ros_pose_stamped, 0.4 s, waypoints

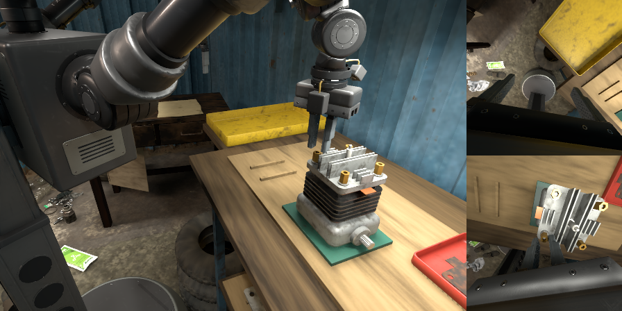R 331 -526 1050, 0 0 -100, -9 -100 0, 19. L 551 48 1102, 0 0 -100, 0 -100 0, 110. Camera -173 -690 1297, 70 53 -48, 61 -79 0
right_pose: {position: {x: 0.3309, y: -0.5260, z: 1.0500}, orientation: {x: 0.999, y: -0.043, z: 0.002, w: 0.001}}
right_gripper: {position: 0.0190}
left_pose: {position: {x: 0.5514, y: 0.0476, z: 1.1018}, orientation: {x: -1.000, y: 0.000, z: 0.001, w: 0.000}}
left_gripper: {position: 0.1100}

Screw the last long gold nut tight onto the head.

right_pose: {position: {x: 0.3305, y: -0.5255, z: 1.0516}, orientation: {x: 0.930, y: 0.368, z: 0.003, w: 0.000}}
left_pose: {position: {x: 0.5508, y: 0.0481, z: 1.1024}, orientation: {x: -1.000, y: 0.000, z: 0.000, w: 0.000}}
